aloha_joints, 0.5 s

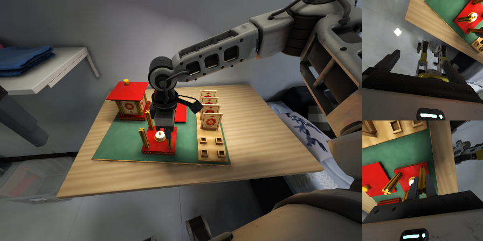R joints 107 27 -113 109 -80 71 9, 393 -80 888, 0 0 -100, -93 38 0, 16. L joints 133 54 -96 126 -52 98 -107, 287 186 1089, 0 0 -100, 0 -100 0, 110. Torso joints 360. Base. Head -19 46. Camera 116 -27 1235, 66 -23 -72, -33 -94 0
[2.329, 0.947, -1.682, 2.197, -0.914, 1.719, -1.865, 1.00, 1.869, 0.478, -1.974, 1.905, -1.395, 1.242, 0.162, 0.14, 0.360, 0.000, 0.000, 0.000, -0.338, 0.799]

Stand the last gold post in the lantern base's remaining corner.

[2.329, 0.947, -1.682, 2.197, -0.914, 1.719, -1.864, 1.00, 1.830, 0.469, -1.997, 1.899, -1.441, 1.210, 0.175, 0.00, 0.360, 0.000, 0.000, 0.000, -0.337, 0.799]
